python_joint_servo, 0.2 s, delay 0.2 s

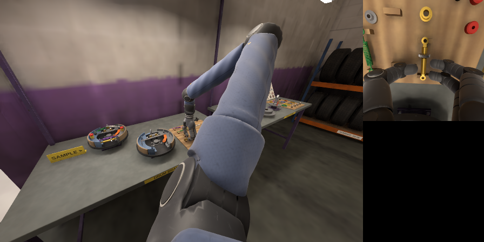R joints 30 131 -71 112 -47 20 -48, 210 -882 21, 0 0 -100, -70 72 0, 24, tips 0 -24 158, 15 23 160, -15 23 160. Torso joints 599. Base. Head -76 27. Camera 73 -99 577, 22 -86 -46, -97 -24 0
arm.servo_j([0.526, 2.279, -1.239, 1.952, -0.829, 0.352, -0.841])
arm.gripper.move(0.024)
arm.move_thumb(0.000, -0.024, 0.158)
arm.move_index(0.015, 0.023, 0.160)
arm.move_middle(-0.015, 0.023, 0.160)
torso.move(0.599)
base.move(0.000, 0.000, 0.000)
head.move(-1.324, 0.468)

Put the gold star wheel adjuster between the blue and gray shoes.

arm.servo_j([0.528, 2.272, -1.246, 1.953, -0.823, 0.342, -0.839])
